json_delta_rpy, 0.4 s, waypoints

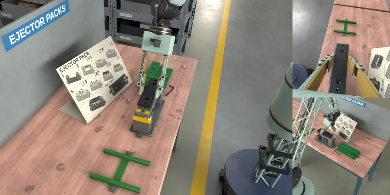R 331 -738 159, 43 0 -90, -1 -100 -1, 56. Camera 1184 -546 821, -76 -18 -63, -28 96 6

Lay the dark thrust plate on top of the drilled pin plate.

{"arm": {"position": {"x": -1.3, "y": -0.3, "z": -10.1}, "rotation": {"roll": -0.1, "pitch": 0.4, "yaw": -0.1}, "grip": 0.27}}
